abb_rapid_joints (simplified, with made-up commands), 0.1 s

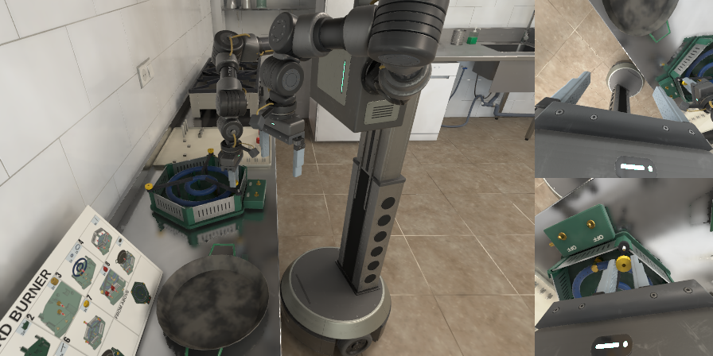R joints 94 -8 -120 84 -60 7 -150, 485 20 146, 0 0 -100, 46 89 0, 25. L joints 132 48 -120 128 -76 23 -172, 417 323 384, 0 0 -100, 38 -93 0, 110. Torso joints 870. Base. Camera 643 986 790, -23 -81 -54, -96 28 -1
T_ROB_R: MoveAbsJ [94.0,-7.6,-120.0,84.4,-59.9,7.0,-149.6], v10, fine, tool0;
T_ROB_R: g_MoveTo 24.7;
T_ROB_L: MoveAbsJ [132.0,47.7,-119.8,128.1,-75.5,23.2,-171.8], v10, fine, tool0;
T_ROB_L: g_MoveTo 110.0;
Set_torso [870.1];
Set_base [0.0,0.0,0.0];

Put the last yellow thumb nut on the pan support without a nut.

T_ROB_R: MoveAbsJ [93.9,-8.2,-120.0,83.5,-60.0,7.3,-149.6], v40, fine, tool0;
T_ROB_R: g_MoveTo 0.0;
